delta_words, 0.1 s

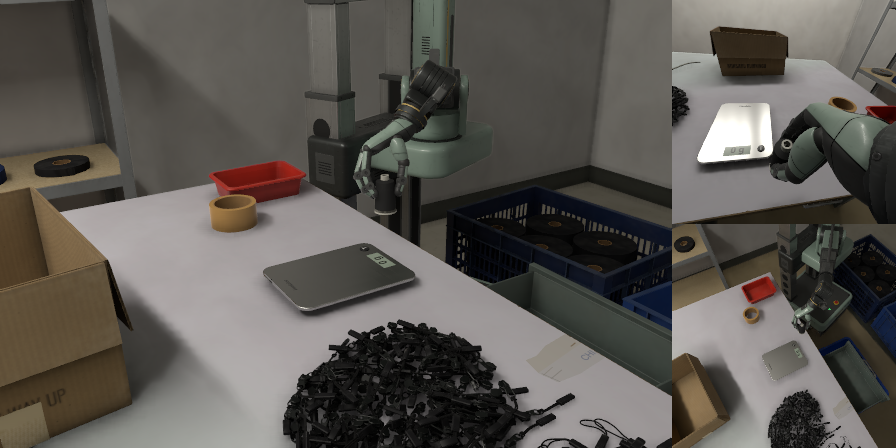R 79 400 1141, 4 89 -45, -100 0 -8, 30, tips 15 24 124, 21 67 125, 4 70 125, -12 63 122. Camera 1269, -1 38 93, 100 3 0

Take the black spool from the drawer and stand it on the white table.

R left 56 down 2 away 36 cw 6 close 15t500514497i499492498m499494499r500500500
